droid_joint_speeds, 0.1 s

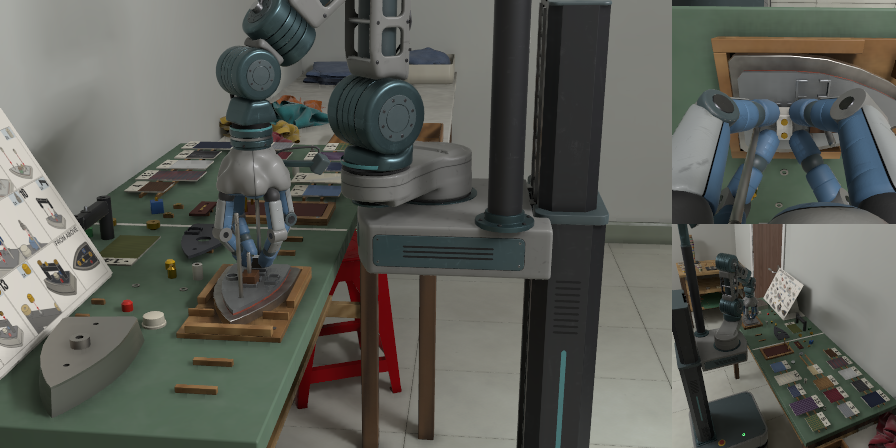R joints -62 20 -10 146 0 44 -4, 296 290 63, 0 0 -100, 70 72 0, 20, tips 0 -19 157, 20 0 157, 0 20 157, -19 0 157. Torso joints 581. Base. Camera -12 1470 493, 15 -94 -31, -99 -15 -2

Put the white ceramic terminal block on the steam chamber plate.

[-0.05, -0.03, 0.03, 0.03, 0.11, -0.07, 0.01, 0.97, 0.000, 0.000, 0.000, 0.000, 0.000, 0.000, 0.000, 0.000, 0.000, 0.000, 0.000, 0.000, 0.000, 0.000, 0.000, 0.00]
